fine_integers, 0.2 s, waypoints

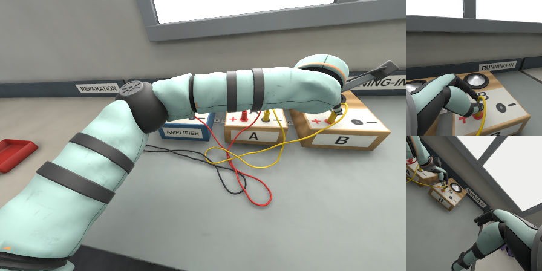R 430 -361 260, 0 0 -100, 100 0 0, 81, tips 13 -10 103, 18 89 104, 3 90 105. L 656 -153 110, 17 -68 -71, -97 -24 0, 0, tips 12 -30 104, 14 -46 105, 6 -37 56. Base. Head 20 25. Camera 257 30 358, 66 31 -69, 32 -94 -12
42963,-36085,26021,-22195,-22197,-6,8060,1260,-1033,10330,1784,8896,10429,338,8961,10529,65599,-15322,11006,20018,-15608,8239,0,1192,-2978,10435,1394,-4611,10504,551,-3676,5636,0,0,0,3478,4394

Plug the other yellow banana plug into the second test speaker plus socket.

43071,-36185,25881,-22209,-22200,12,8060,1258,-1031,10331,1785,8896,10429,337,8961,10529,65679,-15380,11083,20021,-15601,8245,1988,1312,-1596,10442,1287,-6226,10515,549,-3650,5893,56,-94,2,3474,4394
